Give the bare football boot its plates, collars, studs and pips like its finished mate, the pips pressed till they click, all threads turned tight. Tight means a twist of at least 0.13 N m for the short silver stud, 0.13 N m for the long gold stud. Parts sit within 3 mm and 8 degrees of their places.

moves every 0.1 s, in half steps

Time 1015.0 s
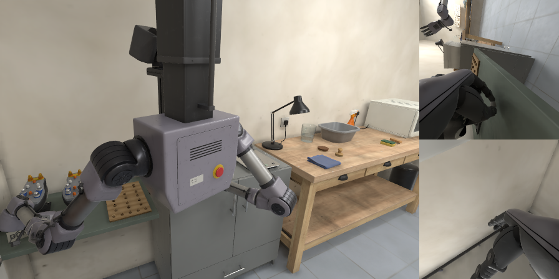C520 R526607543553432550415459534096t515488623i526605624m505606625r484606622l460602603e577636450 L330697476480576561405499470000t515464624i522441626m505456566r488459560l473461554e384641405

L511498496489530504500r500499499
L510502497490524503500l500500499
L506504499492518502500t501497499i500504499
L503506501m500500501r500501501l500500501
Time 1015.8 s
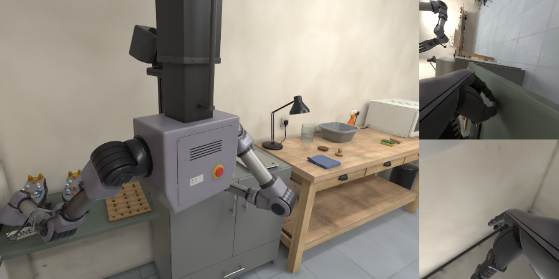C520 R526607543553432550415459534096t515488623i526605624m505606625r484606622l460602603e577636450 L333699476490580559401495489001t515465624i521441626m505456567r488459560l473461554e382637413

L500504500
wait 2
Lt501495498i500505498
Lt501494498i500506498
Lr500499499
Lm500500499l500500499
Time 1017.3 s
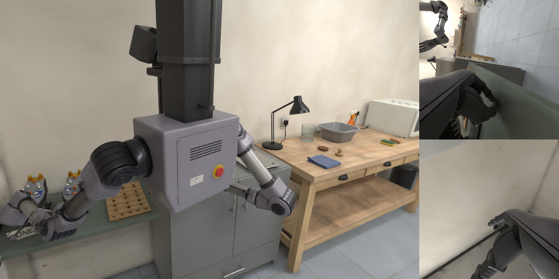C520 R526607543553432550415459534096t515488623i526605624m505606625r484606622l460602603e577636450 L333699476490580559401495489001t515465624i521441625m505456566r488458559l473461553e382637413

Lt500501500i500499500
hold
L503500501t500501500i500498500
L502498499i500498500
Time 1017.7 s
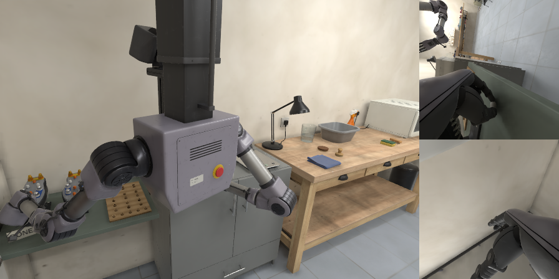C520 R526607543553432550415459534096t515488623i526605624m505606625r484606622l460602603e577636450 L333699476490580559401495489004t515466624i522440626m505456566r488458559l473461553e382638413

L501492497t500503500i500495500
L501486497500498500500t500504500i500497500m500500502r500501502l500500502
L504484495501488502500t500504500m500500505r500501504l500501504
L511488494503476505500i500499500m500500506r500501505l500501504
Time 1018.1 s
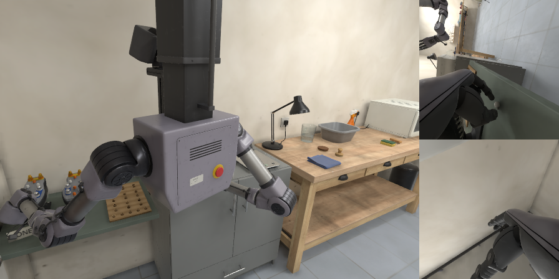C520 R526607543553432550415459534096t515488623i526605624m505606625r484606622l460602603e577636450 L333696475485580558402494483009t515470624i522436625m505457570r489459562l473462556e383640409

L517490493509460511500m500500505r500501504l500501503
L520490496512444514500r500501503l500500502
L521490497517438514500
L521492500524438514500m500500501l500500501
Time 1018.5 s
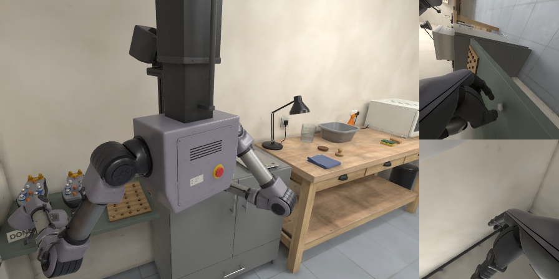C520 R526607543553432550415459534096t515488623i526605624m505606625r484606622l460602603e577636450 L336694474455572553417488446010t515471624i522436625m505457573r489460566l473462559e396649390

L519494501529438511500
L517496502533440509500
L514496501537444505500
L513498502539446501500
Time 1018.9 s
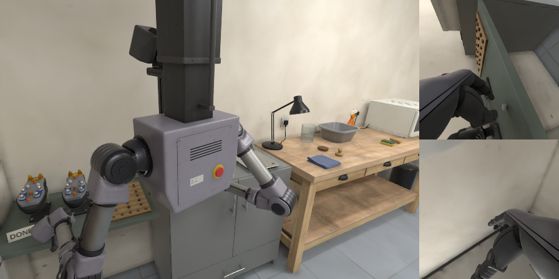C520 R526607543553432550415459534096t515488623i526605624m505606625r484606622l460602603e577636450 L339692474432558544447502415010t515471624i522436625m505457574r489460566l473462559e414655379

L508500502532456500500
L506502503525468500500
L502504504517478498500
L499504503511486499500
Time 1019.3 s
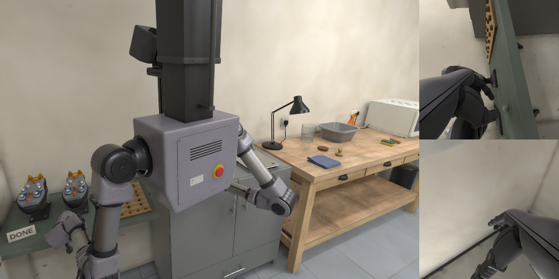C520 R526607543553432550415459534096t515488623i526605624m505606625r484606622l460602603e577636450 L339692474424553537467518407010t515471624i522436625m505457574r489460566l473462559e426657381

hold
hold
L500502500500500500500
hold
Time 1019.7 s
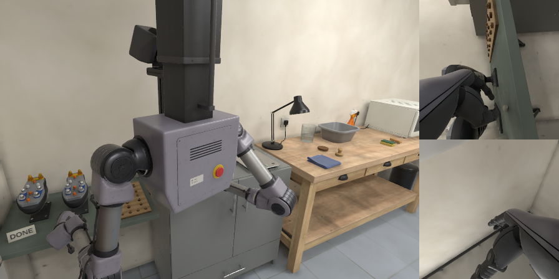C520 R526607543553432550415459534096t515488623i526605624m505606625r484606622l460602603e577636450 L339692474423552537469519407010t515471624i522436625m505457574r489460566l473462559e427658381

hold
hold
L490510503500494500500
L482520508500490500500
L479524512500488500500
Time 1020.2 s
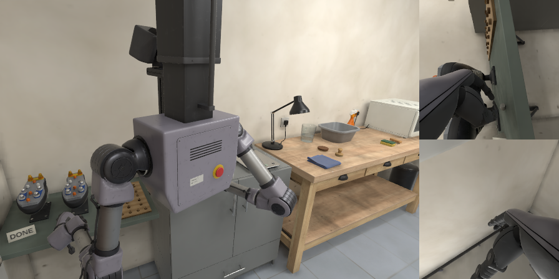C520 R526607543553432550415459534096t515488623i526605624m505606625r484606622l460602603e577636450 L337695475422552534472519406010t515471624i522436625m505457574r489460566l473462559e427658384

L482524510500488500500
L489520506500492500500
L493514504
L496512500
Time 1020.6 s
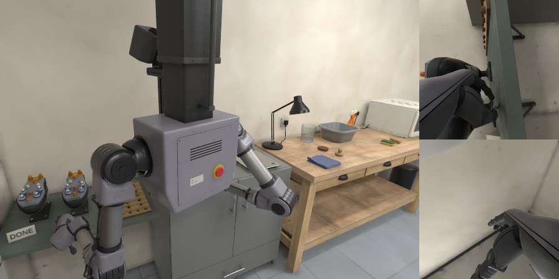C520 R526607543553432550415459534096t515488623i526605624m505606625r484606622l460602603e577636450 L335699477420552530477519405010t515471624i522436625m505457574r489460566l473462559e427659389

L496510500
hold
L500502500
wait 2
Lt501497500i500503500
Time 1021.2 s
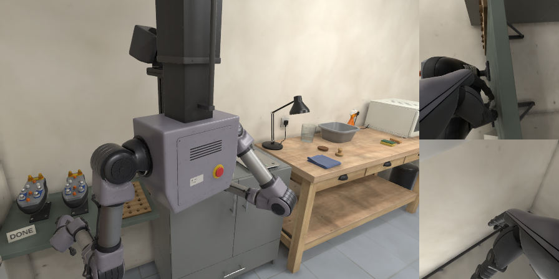C520 R526607543553432550415459534096t515488623i526605624m505606625r484606622l460602603e577636450 L334700477420552530477519405010t514471624i522436625m505457574r489460566l473462559e427659389

Lt501496500i500504500
Lt501496500i500504500
Lt501496500i500505500
Lt500496500
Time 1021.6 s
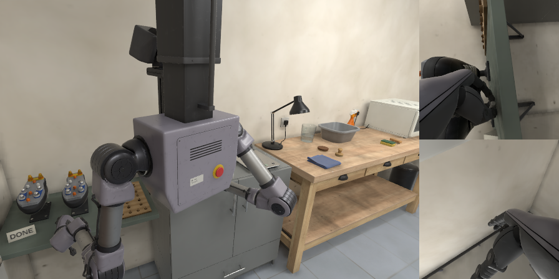C520 R526607543553432550415459534096t515488623i526605624m505606625r484606622l460602603e577636450 L334700477420552530477519405003t515466624i522440626m505457574r489460566l473462559e427659389

L500502500i500505500
Li500504499
Lt501496498i499506497m500500497r500499498l500500498
Lt501495498r500500497
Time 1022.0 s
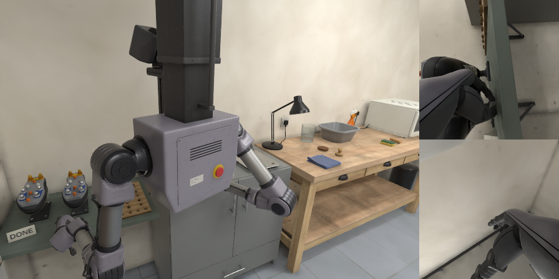C520 R526607543553432550415459534096t515488623i526605624m505606625r484606622l460602603e577636450 L334700477420552530477520405002t515466624i521441625m505456572r489460564l473462558e427659389

Lt501493499i499508498m500500497r500500497l500500497
Lm500500497r500500497
Lm500500497r500500497l500500498
Lt502494498m500500497r500499498l500499498
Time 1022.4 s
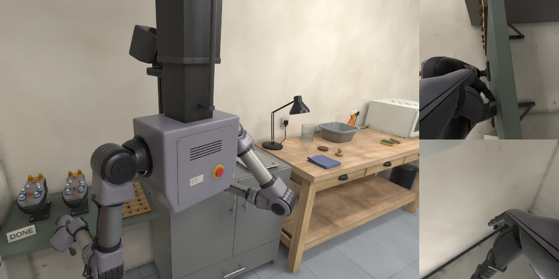C520 R526607543553432550415459534096t515488623i526605624m505606625r484606622l460602603e577636450 L334700477420552530477520405001t514465625i521442626m505456569r489460561l473462555e427659389

L500500500
L502498499
L504494498i500506498m500500499r500499499l500499499
L505486497t501495499
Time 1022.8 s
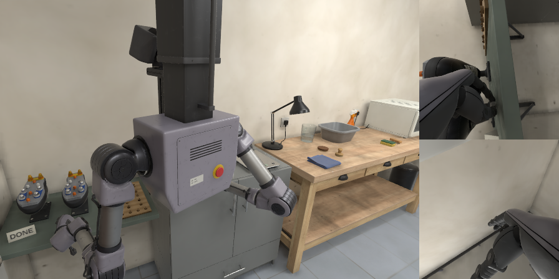C520 R526607543553432550415459534096t515488623i526605624m505606625r484606622l460602603e577636450 L335700476420552530477519405001t515466624i521442626m505456567r488459560l473461554e427659389

L495476491m500500501
L479464482r500501501l500500501
L463438475500500491500t502494498
L459406475499502478500
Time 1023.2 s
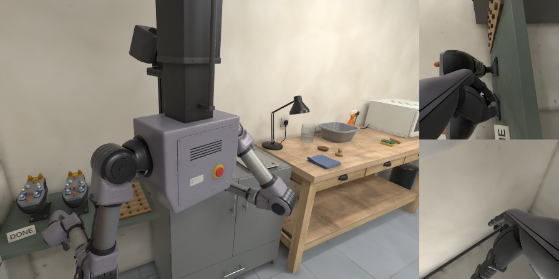C520 R526607543553432550415459534096t515488623i526605624m505606625r484606622l460602603e577636450 L330689472423556530478520405002t515466624i521442626m505456568r489459560l473461554e423658384

L464384485498502467500
L475376500496502459500
L486374519493498449500
L495382537489496442500
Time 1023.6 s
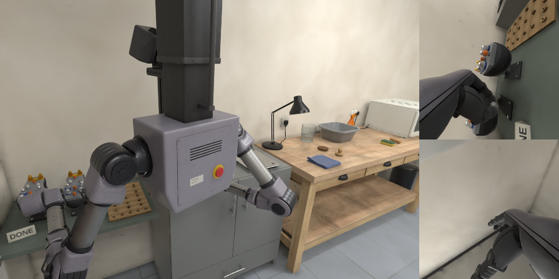C520 R526607543553432550415459534096t515488623i526605624m505606625r484606622l460602603e577636450 L326664473445579527485522404002t515466624i521442626m505456568r489459560l473461555e404651380

L505396554488490436500
L510414568487486432500
L516438575487482434500
L519454581487480434500
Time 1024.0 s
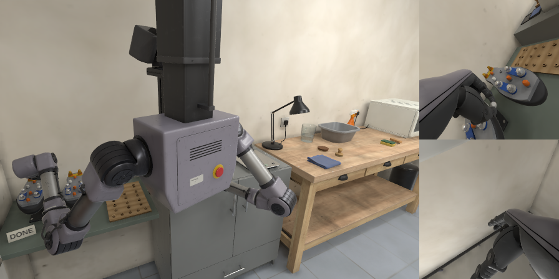C520 R526607543553432550415459534096t515488623i526605624m505606625r484606622l460602603e577636450 L330648488487598515506516401002t515466624i521442626m505456568r489459560l473461555e389644406

L522472586488476436500
L522486590489474438500
L523504595490474440500
L523522599492474440500
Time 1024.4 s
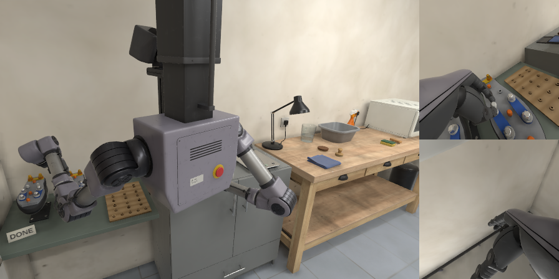C520 R526607543553432550415459534096t515488623i526605624m505606625r484606622l460602603e577636450 L337646507531595508528499404002t515466624i521442626m505456568r489459560l473461555e386634432

L519534592494476448500
L509540570496482463500
L502538545498488480500t501493499i499507498m500500499
L497528524499494494500r500499499l500500499
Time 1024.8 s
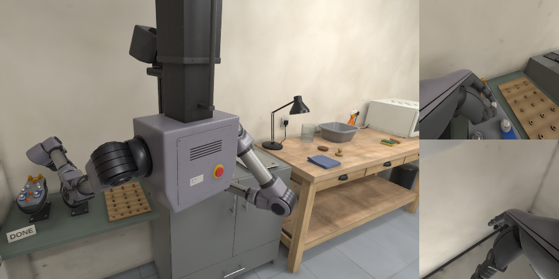C520 R526607543553432550415459534096t515488623i526605624m505606625r484606622l460602603e577636450 L339653521552585510537488408002t515466625i521442626m505456568r489459560l473461555e385624444

L497520511
Lt502495498i500505498
hold
Lr500500501l500500501
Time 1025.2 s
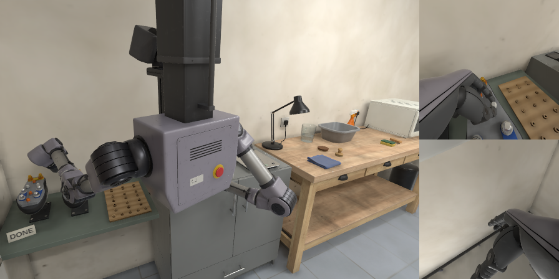C520 R526607543553432550415459534096t515488623i526605624m505606625r484606622l460602603e577636450 L339655522552585510537488408002t515466624i521442626m505456567r488458559l473461554e385623445

Lm500500501
hold
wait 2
L498506501
L498512501
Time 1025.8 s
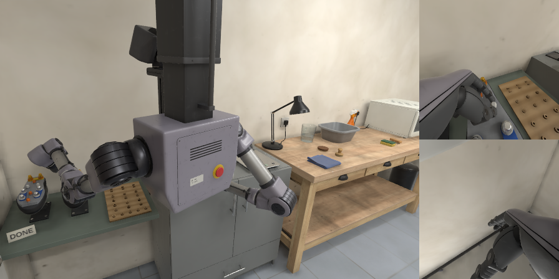C520 R526607543553432550415459534096t515488623i526605624m505606625r484606622l460602603e577636450 L339655522552585510538488408002t515466624i521442626m505456568r488458560l473461555e385623445

L498512501499500498500
L500508500
L498506501
L500506500
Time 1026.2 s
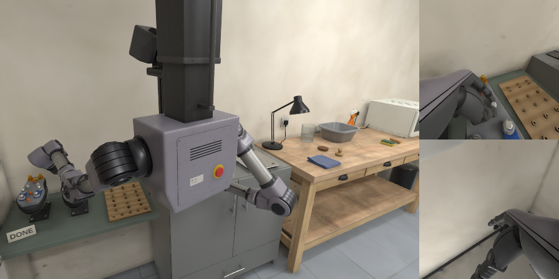C520 R526607543553432550415459534096t515488623i526605624m505606625r484606622l460602603e577636450 L339657522552585510537488408002t515466624i521442626m505456568r488458560l473461555e385623445

L500506500
L500506500
L500504500
hold
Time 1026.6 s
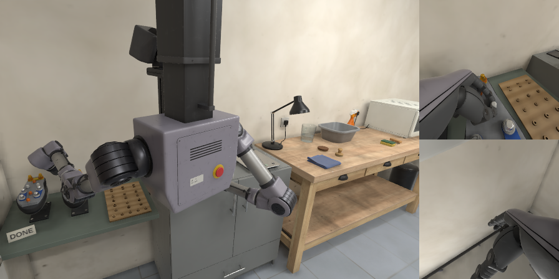C520 R526607543553432550415459534096t515488623i526605624m505606625r484606622l460602603e577636450 L339658522552585510537488408002t515466624i521442626m505456568r488458560l473461555e385623445

hold
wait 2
Lt500497499i500503499
Lt500501500i500501500
Li500499500
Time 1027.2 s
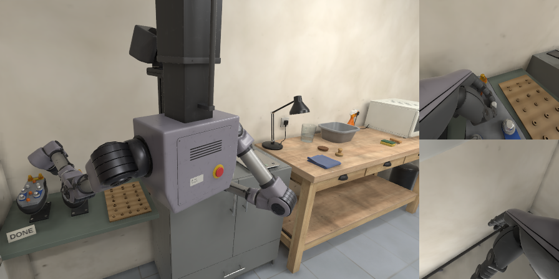C520 R526607543553432550415459534096t515488623i526605624m505606625r484606622l460602603e577636450 L339658522552585510537488408003t515467624i521442626m505456568r488458560l473461555e385623445

hold
Lt500501500i500499500
Li500498500
Lt500504500i500496500
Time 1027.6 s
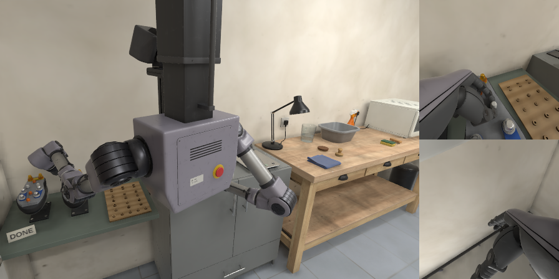C520 R526607543553432550415459534096t515488623i526605624m505606625r484606622l460602603e577636450 L339658522552585510537488408005t515468624i522440626m505456568r488458560l473461555e385623445

Lt500503500m500500501r500500501
Lt500501500m500500503r500501503l500501502
Lm500500504r500501504l500501504
Lm500500504r500501504l500501504
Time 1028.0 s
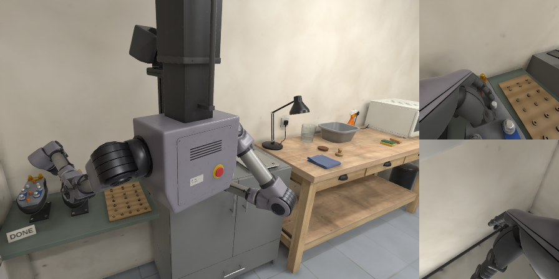C520 R526607543553432550415459534096t515488623i526605624m505606625r484606622l460602603e577636450 L339658522552585510537488408009t515470624i522437626m505457571r489459563l473462557e385623445

L500498500m500500503
L500494500
L498488501m500500501
L497478495502502504500
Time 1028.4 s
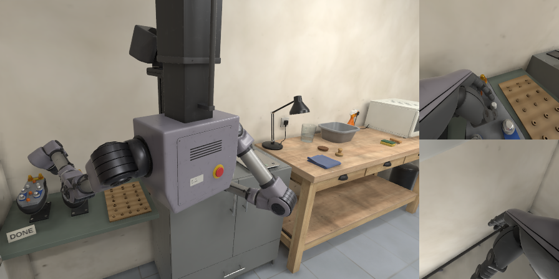C520 R526607543553432550415459534096t515488623i526605624m505606625r484606622l460602603e577636450 L339657522552585510537488408008t515470624i522437626m505457574r489460565l473462559e385623446

L501466486506506511500r500500501
L508460468512512518500
L518458449518516529500
L527462428522522536500
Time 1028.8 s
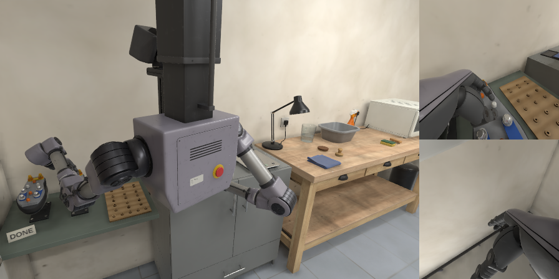C520 R526607543553432550415459534096t515488623i526605624m505606625r484606622l460602603e577636450 L340649516541590514531501405008t515470624i522437626m505457574r489460566l473462559e387631438

L533470418524524539500
L533480415522526540500
L535490414523526542500
L534500424523524538500
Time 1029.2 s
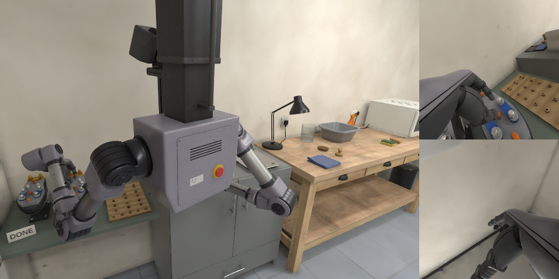C520 R526607543553432550415459534096t515488623i526605624m505606625r484606622l460602603e577636450 L346644499515596525510524403008t515470624i522437626m505457574r489460566l473462559e391644416

L525510443517520527500
L516514466512514518500
L506516485508508510500
L502514492505504504500
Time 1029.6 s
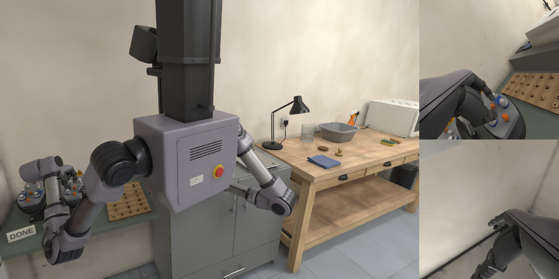C520 R526607543553432550415459534096t515488623i526605624m505606625r484606622l460602603e577636450 L349647490503594533495534406008t515470624i522437626m505457574r489460566l473462559e392647399

hold
hold
hold
hold
Lt514495500i501488501m500500506r500501501
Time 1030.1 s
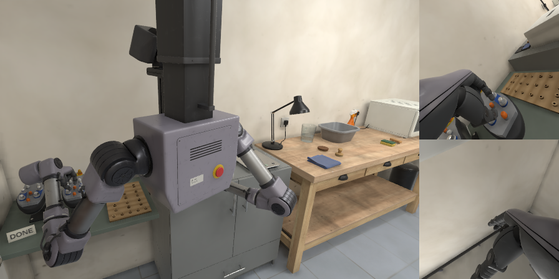C520 R526607543553432550415459534096t515488623i526605624m505606625r484606622l460602603e577636450 L349647490502594534494535406008t515470624i522437626m505457574r489460566l473462559e393647397

Lt538478492i504459497m500490531r500500518l500501507
Lt548459477i506439485m500447550r499477546l499493528
Lt534447462i506442474m500403528r494426546l492458543
Lt501447458i504465478m500404493r491400511l484422522
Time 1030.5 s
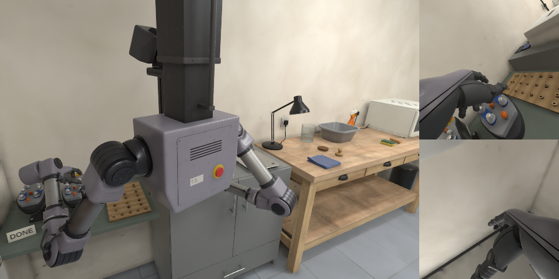C520 R526607543553432550415459534096t515488623i526605624m505606625r484606622l460602603e577636450 L349647490503594534494534406027t568431602i528376613m505403627r487433616l471452591e393647397

Lr493424484l484426494
Lt492488491i501494494m500490492r498475487l492465487
Lt498501502i499506507m500506504r500498498l498492493
Lt498515510i496537524m500543519r503525514l502507505
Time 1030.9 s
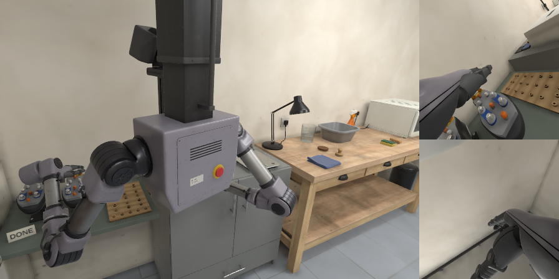C520 R526607543553432550415459534096t515488623i526605624m505606625r484606622l460602603e577636450 L349647490503594534494534406027t560400577i530361602m505354610r481363605l457384591e393647397

Lt488528512i493570527m500586501r506567511l508538514
Lt475540507i492577513m500591465r508590476l515571494
Lt467542496i495552500m500556454r505566450l513566467
Lt476529495i498523497r501527457l507536458
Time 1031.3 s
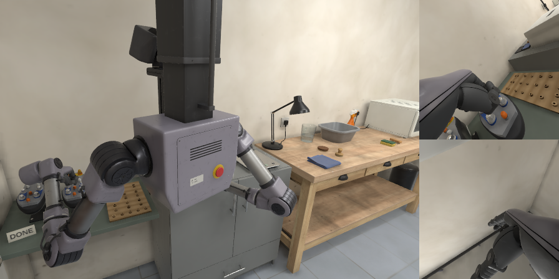C520 R526607543553432550415459534096t515488623i526605624m505606625r484606622l460602603e577636450 L349647490503594534495534406000t535440587i521443627m505454588r489457588l472455586e393647397

Lt489513495i499507498m500503491l501508475
Lt495504497i500503499m500501494r500501494
L500502500t497502497i500504499m500500495r500499496l500500497
L501512502t499501499i500501500r500499497
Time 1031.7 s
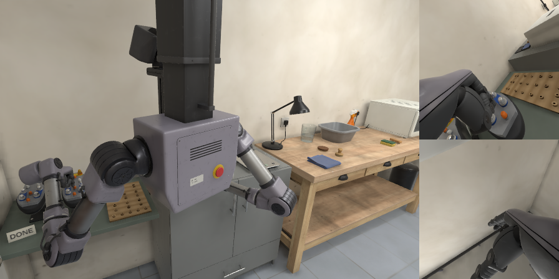C520 R526607543553432550415459534096t515488623i526605624m505606625r484606622l460602603e577636450 L349648490502594534494534406000t522456582i520452625m505457575r489460568l473463561e393647397

L501524502t499500498i500501500
L501526502
L500524500
L500518500
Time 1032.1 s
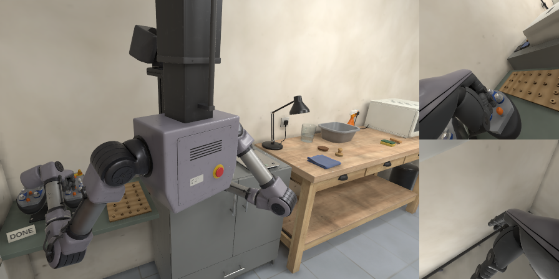C520 R526607543553432550415459534096t515488623i526605624m505606625r484606622l460602603e577636450 L349653490503594534494534406000t521456580i520453624m505457574r489460566l473463560e395648397

L500514500
L499514498
L501514497
L501514497
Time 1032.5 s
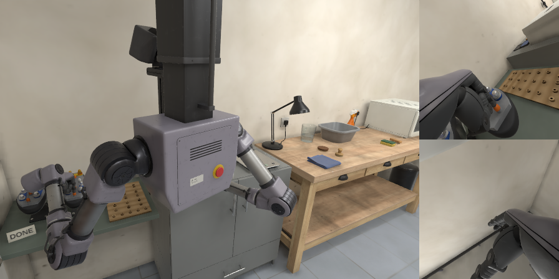C520 R526607543553432550415459534096t515488623i526605624m505606625r484606622l460602603e577636450 L349655490502594535494535406000t521456580i520453625m505457574r489460566l473463560e396649397

L502518495
L504526491498500501500
L504530491
L505530493
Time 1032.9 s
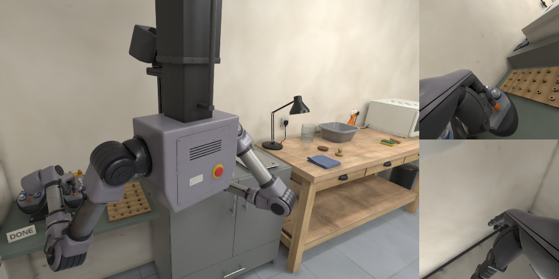C520 R526607543553432550415459534096t515488623i526605624m505606625r484606622l460602603e577636450 L349656490502593536494536407000t521456580i521451625m505457574r489460566l473463560e397649395

Li500503499
hold
Li500504499
hold
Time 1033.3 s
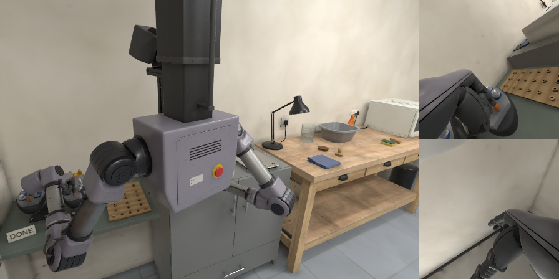C520 R526607543553432550415459534096t515488623i526605624m505606625r484606622l460602603e577636450 L349656490502593536494536407000t521456580i521451625m505457574r489460566l473463560e397649395

Li500504498
hold
hold
L503516496i500503499
L500502500
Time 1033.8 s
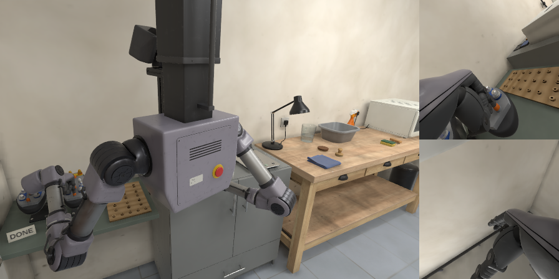C520 R526607543553432550415459534096t515488623i526605624m505606625r484606622l460602603e577636450 L349656490502593535494535407000t521456580i520453624m505457574r489460566l473463560e396649396

L500492500
L499484503i500502499
L492480514
L484482529i500499500
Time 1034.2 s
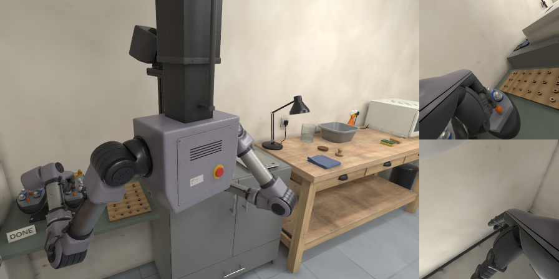C520 R526607543553432550415459534096t515488623i526605624m505606625r484606622l460602603e577636450 L349653491502594534494534406000t521456580i520456623m505457574r489460566l473463560e395649399

L478488547
L475496555
L477504549
L484512536i500498501
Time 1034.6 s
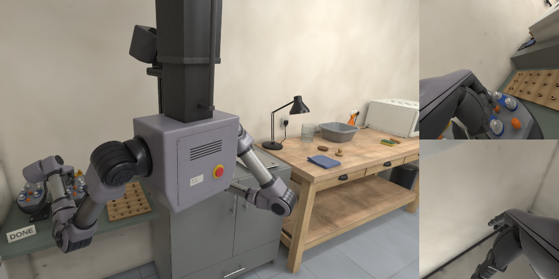C520 R526607543553432550415459534096t515488623i526605624m505606625r484606622l460602603e577636450 L344652501502594534494534406000t521456580i520456623m505457574r489460566l473463560e394647412

L492514518
L497514506
L499514498i500499500
L501514497i500499500
